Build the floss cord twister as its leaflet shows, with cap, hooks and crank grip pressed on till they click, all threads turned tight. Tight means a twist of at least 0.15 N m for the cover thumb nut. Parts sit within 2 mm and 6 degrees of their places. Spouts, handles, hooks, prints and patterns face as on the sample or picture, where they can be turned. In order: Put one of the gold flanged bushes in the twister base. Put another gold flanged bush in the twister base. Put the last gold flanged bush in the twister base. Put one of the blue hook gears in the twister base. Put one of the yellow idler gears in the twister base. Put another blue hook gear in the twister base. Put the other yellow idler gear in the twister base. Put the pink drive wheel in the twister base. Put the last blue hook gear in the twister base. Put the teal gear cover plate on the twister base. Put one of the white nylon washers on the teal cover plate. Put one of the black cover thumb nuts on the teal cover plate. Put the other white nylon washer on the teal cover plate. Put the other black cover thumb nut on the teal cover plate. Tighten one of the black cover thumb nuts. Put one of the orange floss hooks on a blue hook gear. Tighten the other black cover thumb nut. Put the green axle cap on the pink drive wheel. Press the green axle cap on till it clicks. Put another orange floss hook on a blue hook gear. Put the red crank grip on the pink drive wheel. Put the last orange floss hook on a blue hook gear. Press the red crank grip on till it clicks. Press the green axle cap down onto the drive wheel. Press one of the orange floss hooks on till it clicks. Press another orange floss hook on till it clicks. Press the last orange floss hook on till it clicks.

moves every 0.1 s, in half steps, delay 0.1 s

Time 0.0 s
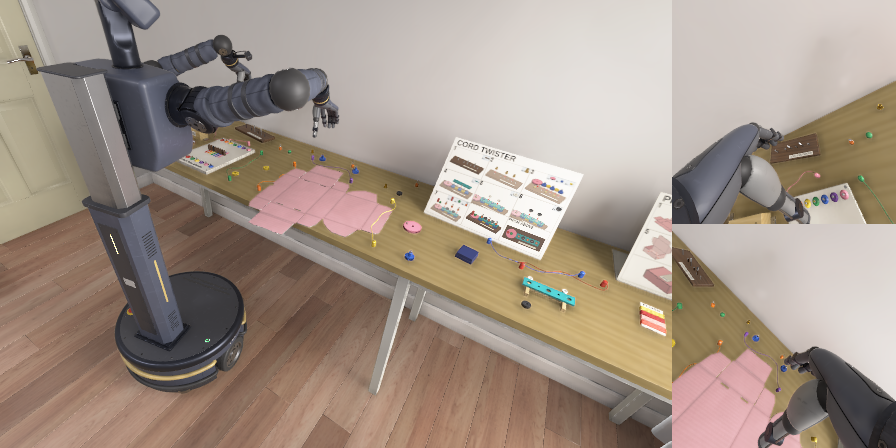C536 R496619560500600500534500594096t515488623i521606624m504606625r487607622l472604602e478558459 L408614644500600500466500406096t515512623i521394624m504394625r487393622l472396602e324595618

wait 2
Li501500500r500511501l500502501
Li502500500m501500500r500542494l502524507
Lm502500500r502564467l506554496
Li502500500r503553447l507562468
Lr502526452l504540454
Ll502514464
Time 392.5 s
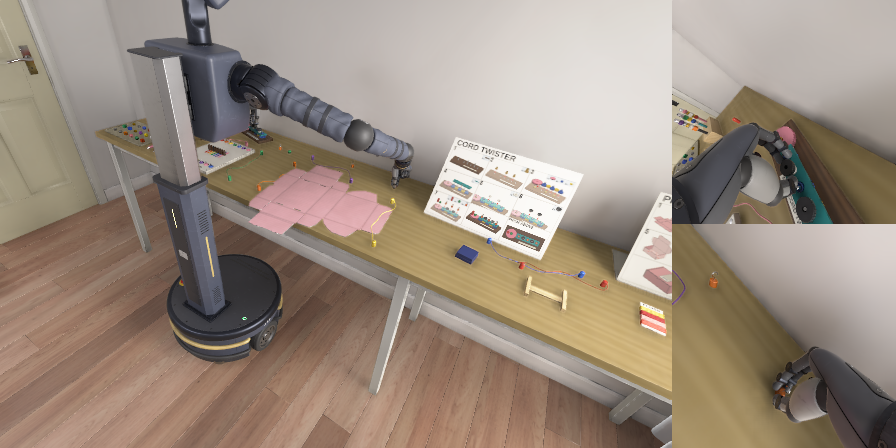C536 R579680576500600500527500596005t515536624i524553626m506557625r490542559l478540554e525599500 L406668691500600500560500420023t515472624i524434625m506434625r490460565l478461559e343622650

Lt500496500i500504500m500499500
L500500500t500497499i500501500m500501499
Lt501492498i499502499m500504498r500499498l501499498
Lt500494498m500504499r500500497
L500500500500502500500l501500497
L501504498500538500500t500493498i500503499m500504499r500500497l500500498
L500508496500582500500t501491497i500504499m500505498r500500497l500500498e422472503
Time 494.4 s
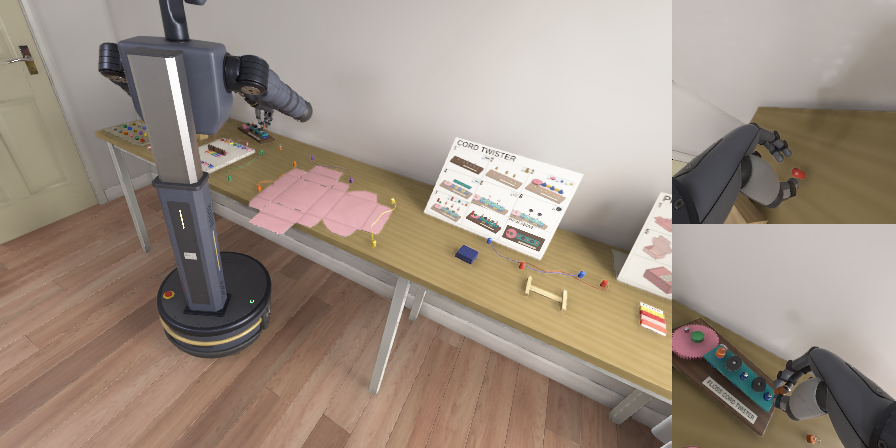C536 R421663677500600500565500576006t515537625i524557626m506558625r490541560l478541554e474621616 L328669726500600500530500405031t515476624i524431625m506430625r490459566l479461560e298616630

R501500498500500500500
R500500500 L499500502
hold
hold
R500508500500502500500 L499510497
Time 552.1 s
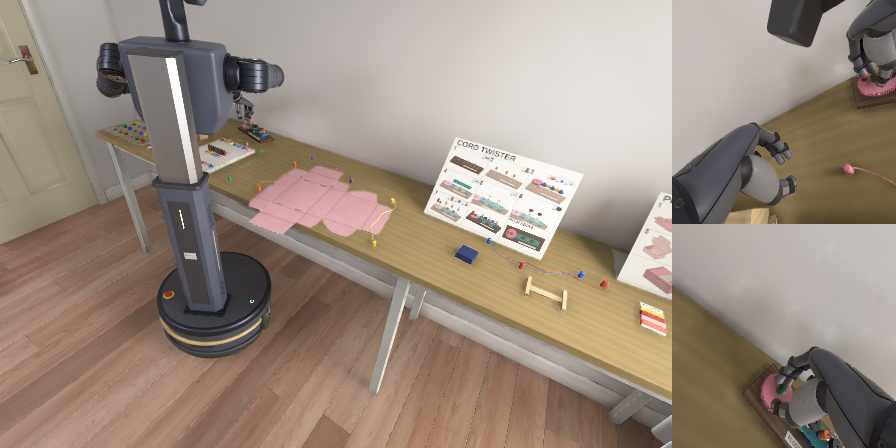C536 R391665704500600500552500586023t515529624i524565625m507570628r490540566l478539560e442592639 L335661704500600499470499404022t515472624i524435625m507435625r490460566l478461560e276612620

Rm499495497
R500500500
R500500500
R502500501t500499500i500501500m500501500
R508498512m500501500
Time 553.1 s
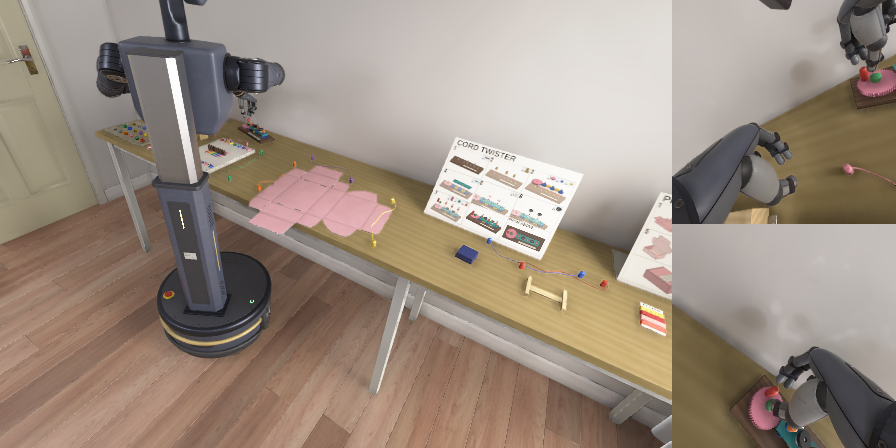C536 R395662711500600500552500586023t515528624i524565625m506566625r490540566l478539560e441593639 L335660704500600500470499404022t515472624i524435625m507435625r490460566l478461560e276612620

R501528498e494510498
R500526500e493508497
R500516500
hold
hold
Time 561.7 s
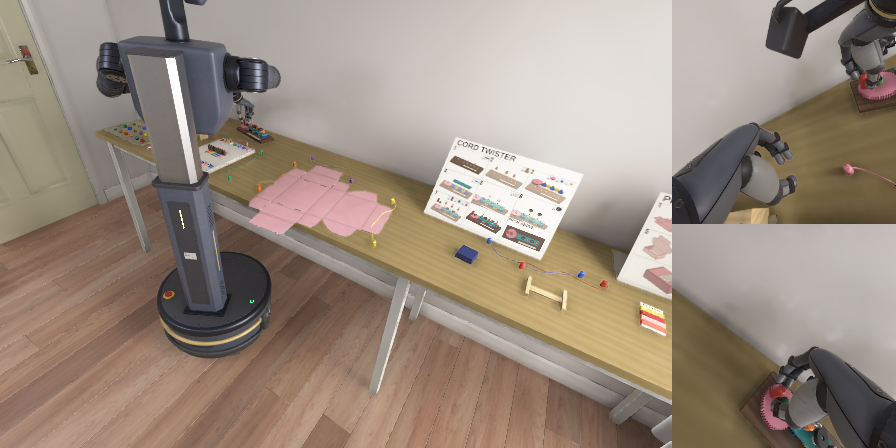C536 R390669708500600500552500586024t515527624i524566625m507566625r490541563l479539559e438595638 L335660704500600500470499404022t515472624i524435625m507435625r490460566l478461560e276612620

R501476498
R500474500
R500480500r500499501
hold
Rr500499501
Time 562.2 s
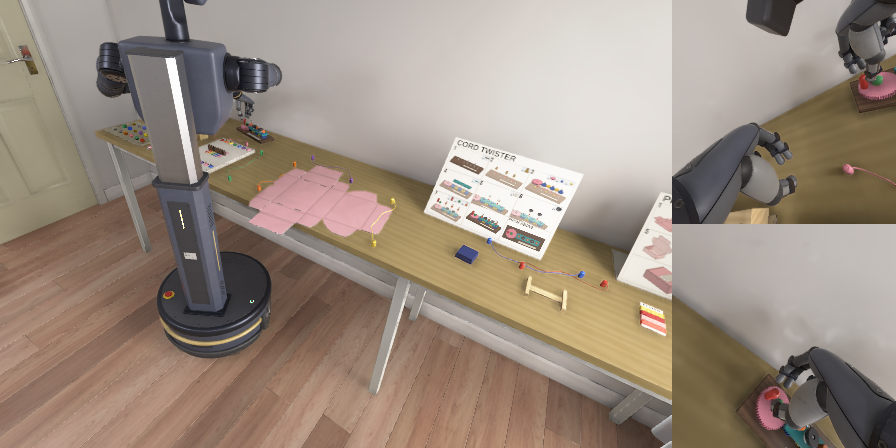C536 R390664708500600500552500586024t515527624i524566625m507566625r490541565l478539559e439593639 L335660704500600500470499404022t515472624i524435625m507435625r490460566l478461560e276612620

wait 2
R498498499
R498500499
R497508501
R500520500
R500526500
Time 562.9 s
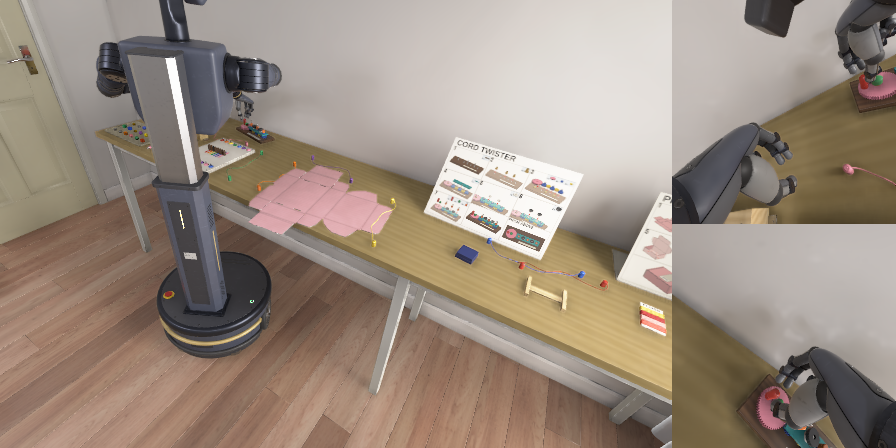C536 R390666708500600500552500586024t515527624i524566625m507566625r490540566l478539559e438594638 L335660704500600500470500404022t515472624i524435625m507435625r490460566l478461560e276612620

R500524500
R500514500
R501504498
hold
hold
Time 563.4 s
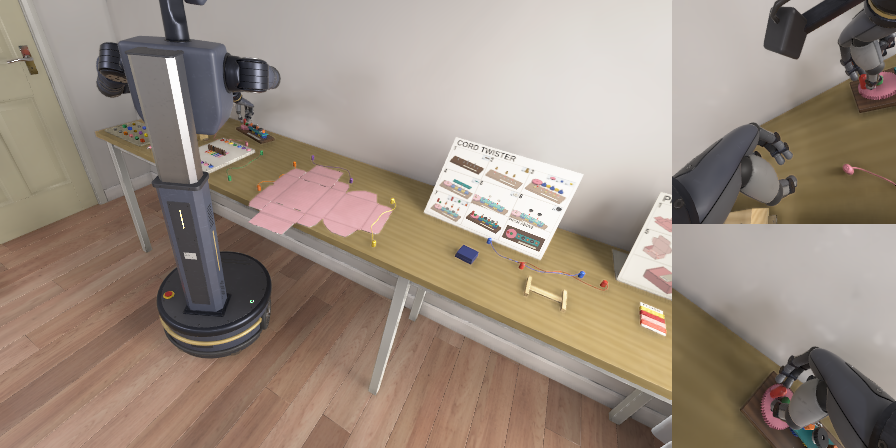C536 R390669708500600500552500586024t515527624i524566625m507566625r490540566l478539559e437596638 L335660704500600500470500404022t515472624i524435625m507435625r490460566l478461560e276612620

R500500500t500504500i500497500m499496500
Rt500505500i500496500
R500500500t500505500i500496500m500496500
Rt500504500i500496500m500496500
Rt500504500i500496500m500496500
Rt500504500i500496500m500495500
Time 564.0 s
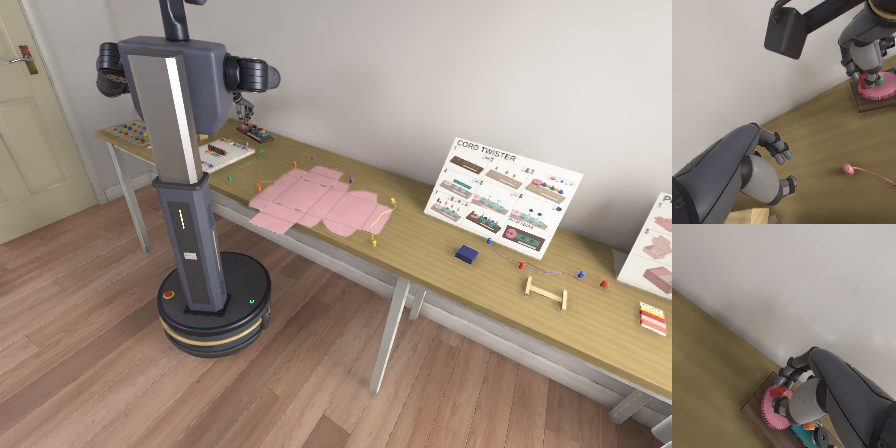C536 R390669708500600500552500586013t515533624i524561625m506561625r490540566l478539559e437596638 L335660704500600500470499404022t515472624i524435625m507435625r490460566l478461560e276612620

Rt500504500i499495500m500496500
Rt500503499i499499500m500499500
Rt501505498i499499499m500499499r500500497l501500498
R499500497
R497500497t501508498i499495499m500496498r500500497l501500497
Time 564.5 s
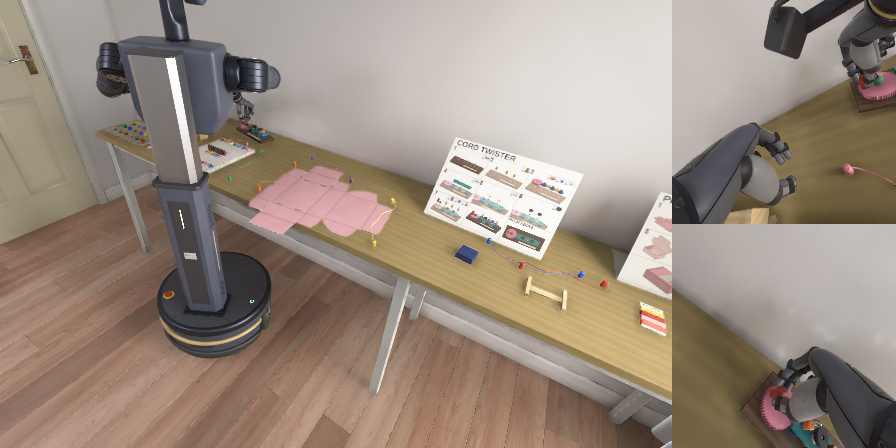C536 R390669708500600500552500586009t515535624i524559625m506559625r490540565l479539559e437596638 L335660704500600500470499404022t515472624i524435625m507435625r490460566l478461560e276612620

Rt500507499r500500497l500500497
hold
R498500499
Rt501505499i500497499m500496499r500501498l500501499
hold
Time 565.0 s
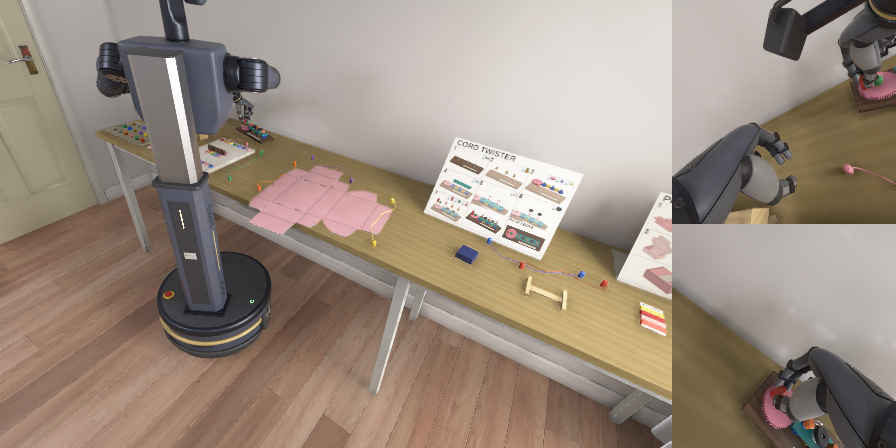C536 R390669708500600500552500586008t514535625i524558626m507559625r490540561l479539555e437596638 L335660704500600500470499404022t515472624i524435625m507435625r490460566l478461560e276612620

Rt501504499i500498499m500497499r500501500
Rt500502500i499499500m500499500r500500501
Rt500499500i499501500m500501500r500499501l500499501
Rt500498500i499502500m500503500
Rt500497500i500504500m500504500
Rt500496500i500504500m500505500
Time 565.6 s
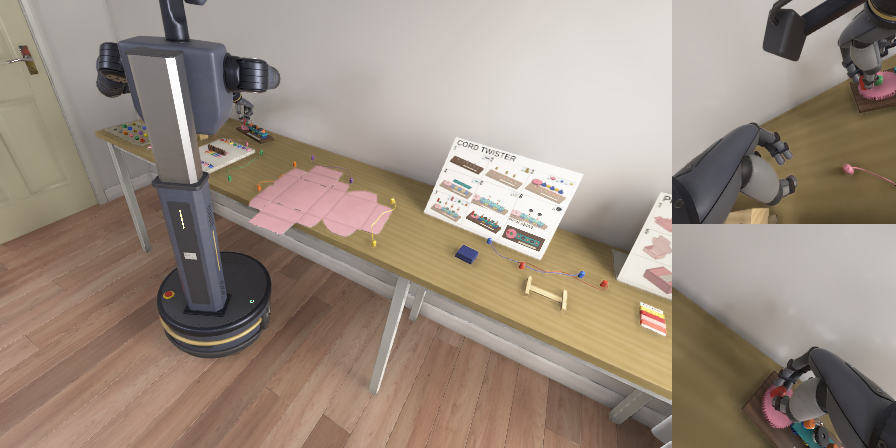C536 R389669708500600500552500586013t514533625i523561626m507561626r490540561l478539555e437596638 L335660704500600500470499404022t515472624i524435625m507435625r490460566l478461560e276612620

Rt500494500i500506500m500505500r500500502l501500502
Rt500496499
Ri500502499r500500502l500500503
Rr500500502l500500502
R500498500r500500502
R500490500r500500502l501500501
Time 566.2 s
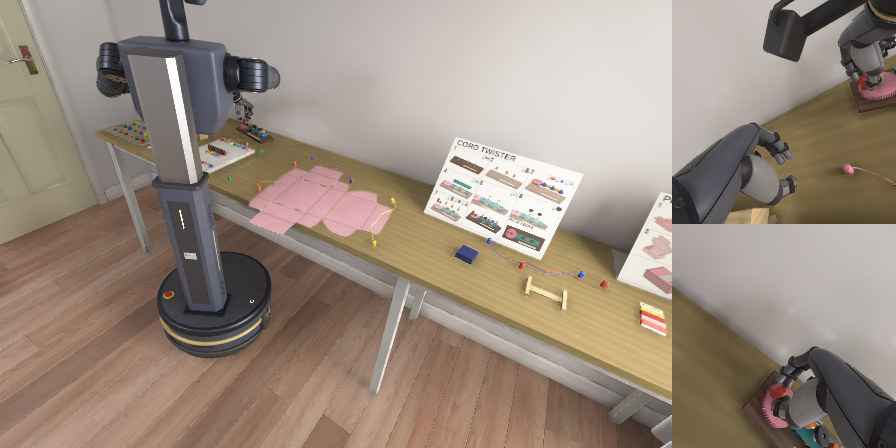C536 R389669708500600500552500586023t514528624i523566625m507566626r490540564l478539558e437596638 L335660704500600500470499404022t515472624i524435625m507435625r490460566l478461560e276612620

R501480498
R501474498r500501501
R500476500
R500486500
hold
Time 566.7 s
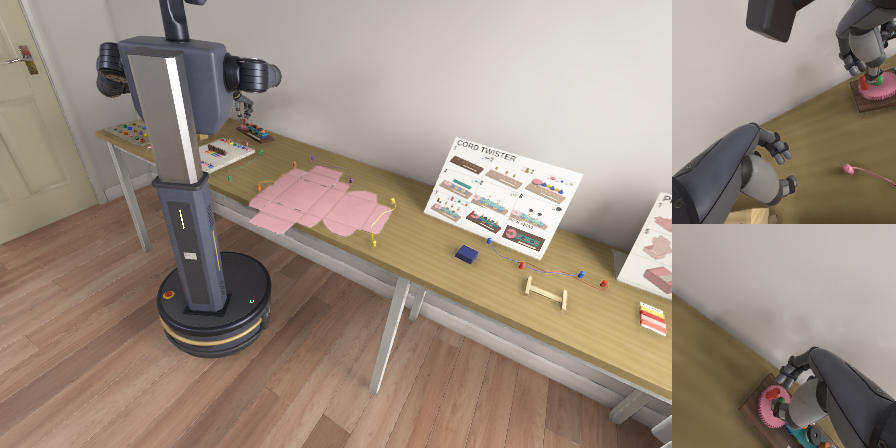C536 R389664708500600500552500586023t514528624i523566625m507566626r490540566l479539559e439593639 L335660704500600500470500404022t515472624i524435625m507435625r490460566l478461560e276612620

hold
hold
R502500501
R502508501
R502518501e496504499
R501526498e491504501
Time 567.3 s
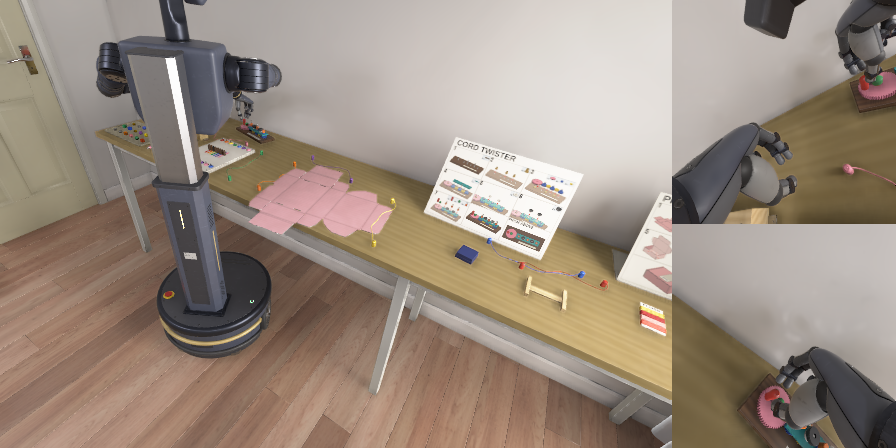C536 R390666708500600500552500586023t514528624i523566625m507566626r490540566l479539559e438594638 L335660704500600500470499404022t515472624i524435625m507435625r490460566l478461560e276612620

R500524500e495512496
R500514500e497512497
Re498502499
hold
hold
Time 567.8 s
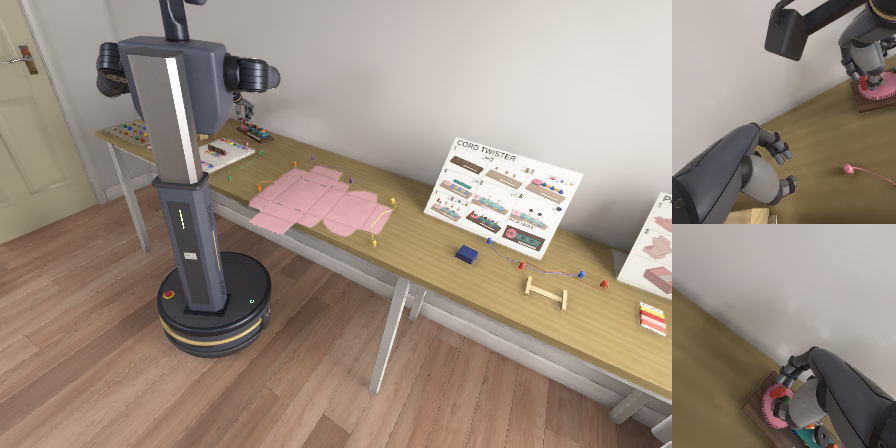C536 R390669708500600500552500586023t514528624i523566625m507566626r490540566l479539559e437595638 L335660704500600500470500404022t515472624i524435625m507435625r490460566l478461560e276612620

Rt501504500i500498500m500495499
Ri500497500m500494499
Rt500504500
Rt500504500i500497500m500495500
Ri500497500
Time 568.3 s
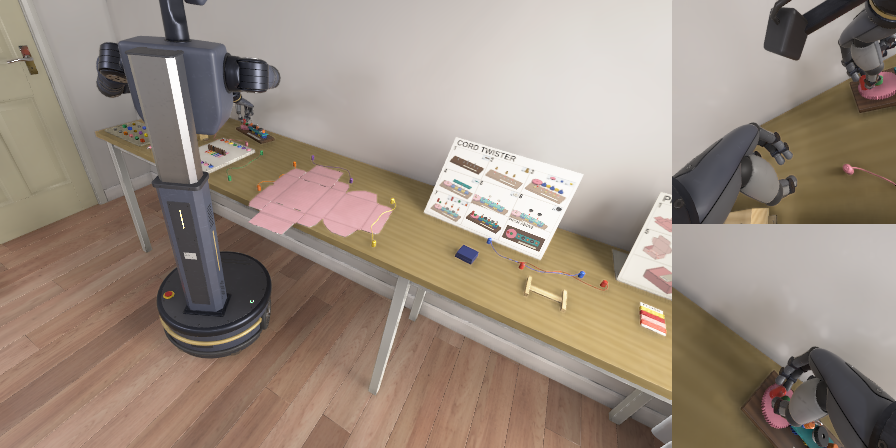C536 R390669708500600500552500586014t515532624i523563625m507560625r490540566l479539559e437595638 L335660704500600500470499404022t515472624i524435625m507435625r490460566l478461560e276612620

Rt500504500i500497500m500496500
Rt500499500i500496500m499500500
hold
Ri500496500
Rt500504499i500500499m500498499
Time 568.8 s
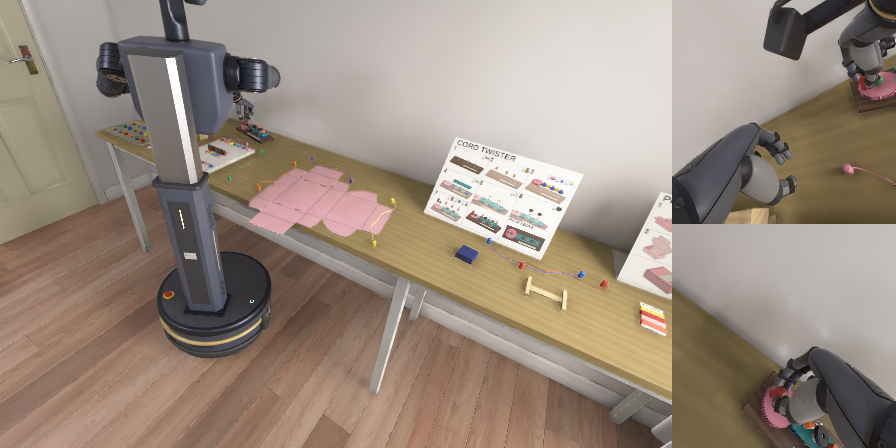C536 R390669708500600500552500586012t515532624i524558625m506559625r490540566l479539559e437595638 L335660704500600500470499404022t515472624i524435625m507435625r490460566l478461560e276612620

Rt501506499r500500498l500501498
Rr500500497l500500498
R500498500i500499500m500498500l500500497
R500496500t500503499r500500497l500500498
Ri499497500l500501498
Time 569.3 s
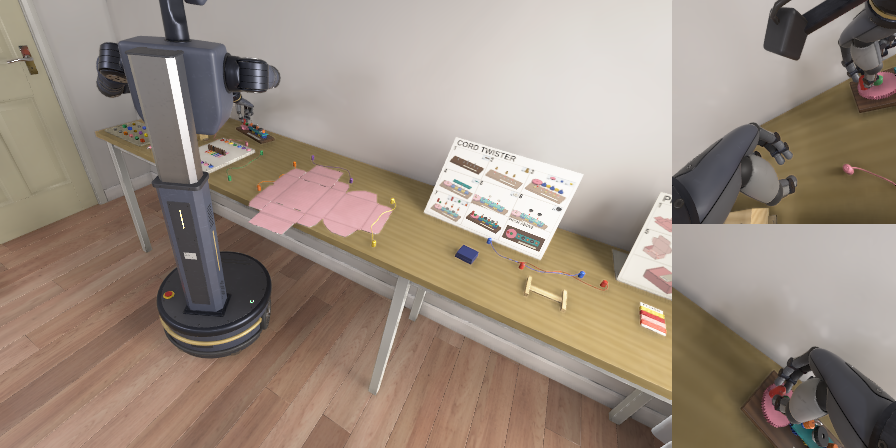C536 R390669708500600500552500586009t515535624i524560625m506558625r490540563l479539556e437595638 L335660704500600500470499404022t515472624i524435625m507435625r490460566l478461560e276612620

R498496499m500498499r500501498
R498496499
hold
hold
hold
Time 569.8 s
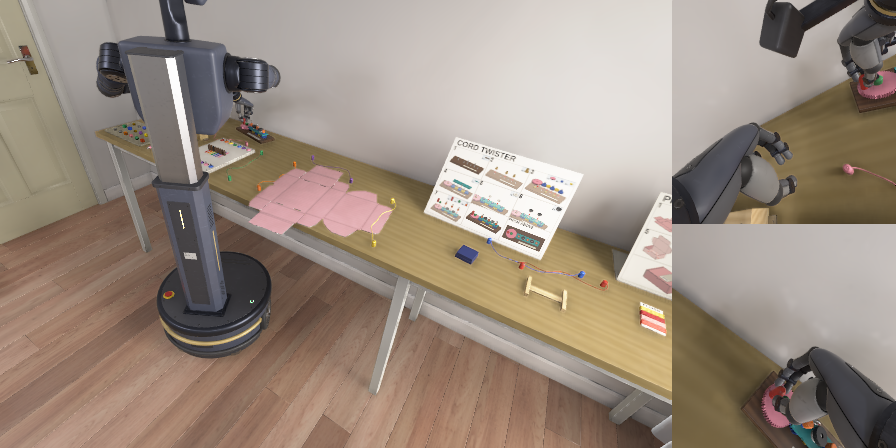C536 R389668708500600500552500586009t515534624i523559625m506557625r490541561l478540555e437595638 L335660704500600500470499404022t515472624i524435625m507435625r490460566l478461560e276612620

hold
R501502498
R501504498
R500506500
hold
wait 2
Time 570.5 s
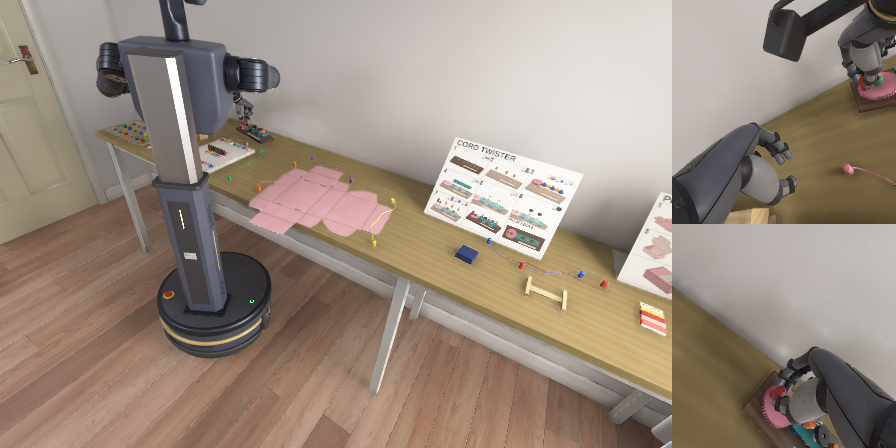C536 R389669708500600500552500586009t515534624i523559625m506557625r490541561l478540555e437595638 L335660704500600500470499404022t515472624i524435625m507435625r490460566l478461560e276612620

Rt500502500i500499500
Rt500501500i500499500m500499500
Rt500498500i500502500m500502500
Rt500497500i500503500m500503500
Rt500496500i500505500m500505500
Rt500496500i500505500m500507500r500500501l500500501
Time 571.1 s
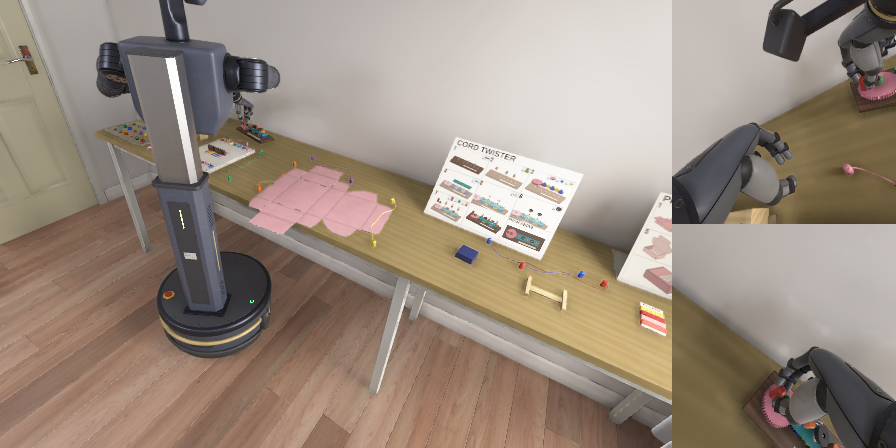C536 R389669708500600500552500586015t515531624i523562625m506560625r490541561l478540555e437595638 L335660704500600500470499404022t515472624i524435625m507435625r490460566l478461560e276612620

Rr500500502l500499502
Rl501499503
Rr500500502
Rr499500502l500500502
R503494499
R503484499r500500502l500500501
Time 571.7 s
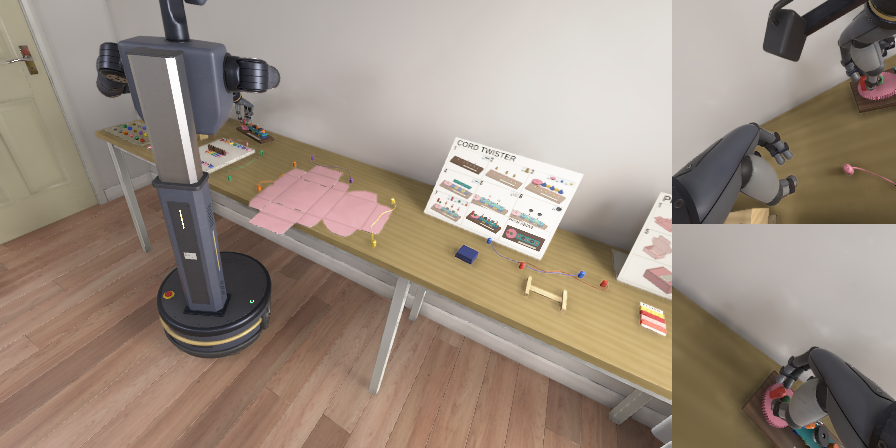C536 R389669708500600500552500586022t515529624i523566625m506565625r490541564l479539558e437595638 L335660704500600500470499404022t515472624i524435625m507435625r490460566l478461560e276612620

R500476500
R500476500r500499501
R501482498r500499501
R502490501
hold
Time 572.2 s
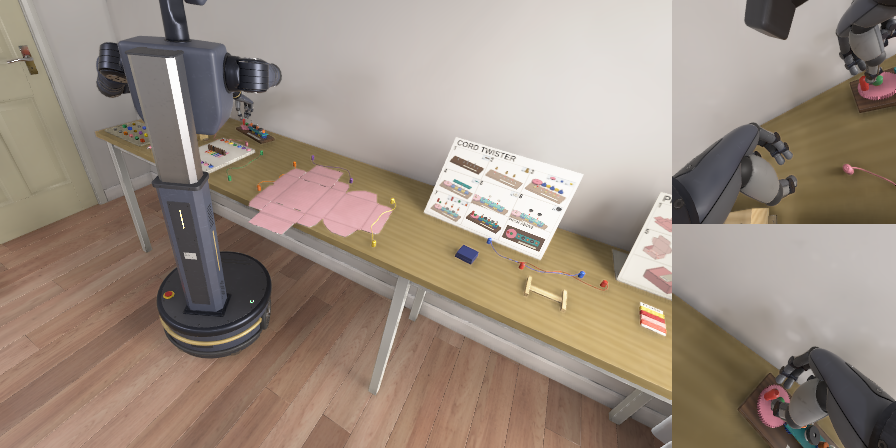C536 R390664708500600500552500586022t515528624i523566625m506565625r490540566l479539559e439593639 L335660704500600500470499404022t515472624i524435625m507435625r490460566l478461560e276612620

R500500500
hold
R498500499
R496498499
R494504498
R496514499
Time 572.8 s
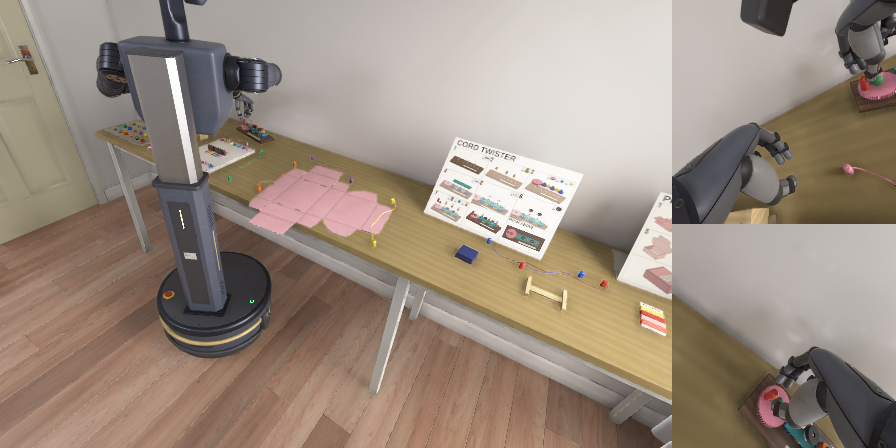C536 R389664708500600500552500586022t515528624i523566625m506565625r490540566l479539559e438593639 L335660704500600500470499404022t515472624i524435625m507435625r490460566l478461560e276612620

R500522500
R503524499
R501520498
hold
R500502500
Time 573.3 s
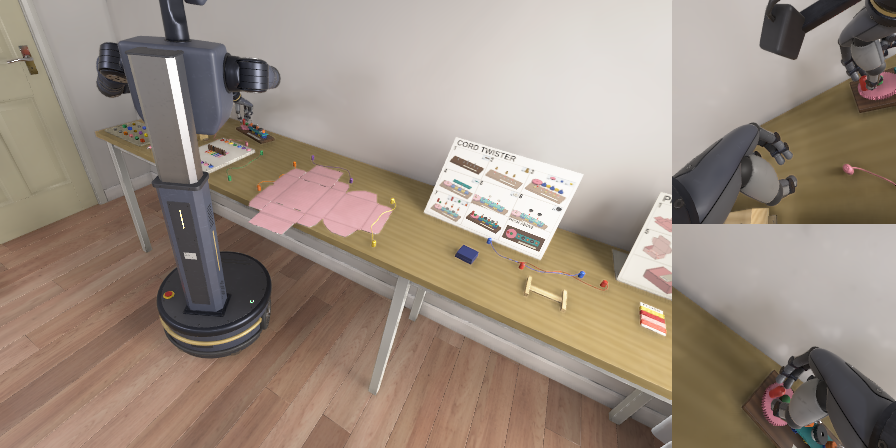C536 R389669708500600500552500586022t515528624i523566625m506565625r490540566l479539559e437596638 L335660704500600500470499404022t515472624i524435625m507435625r490460566l478461560e276612620

hold
hold
Rt500505500i500495500m500496500
hold
Ri500495500m500496500
Rt500504500i500495500m500495500
